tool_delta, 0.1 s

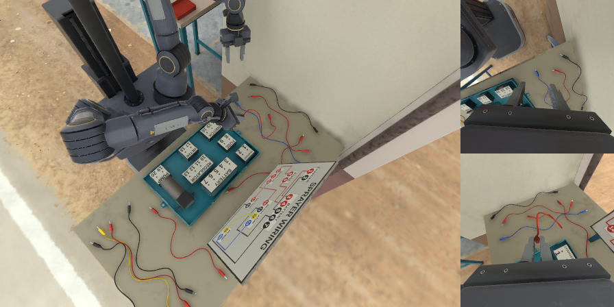R 82 758 462, 65 69 32, 45 -1 -89, 10. L 59 728 730, 5 98 -20, 96 1 29, 50. Base. Camera 946, 5 93 38, 100 -5 0

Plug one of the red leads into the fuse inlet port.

R443508498504500496490 L500500500500500500500 B500500500
